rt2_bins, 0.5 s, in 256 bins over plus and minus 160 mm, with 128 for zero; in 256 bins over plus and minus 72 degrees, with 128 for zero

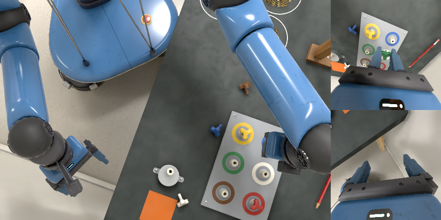R 583 -215 804, 44 8 -89, 36 -93 9, 94. L 710 194 891, 0 0 -100, 58 81 0, 26. Camera 606 -24 1608, -10 6 -99, 43 90 1

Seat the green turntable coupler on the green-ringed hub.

0 128 128 128 128 128 128 0 128 107 126 128 128 199 190
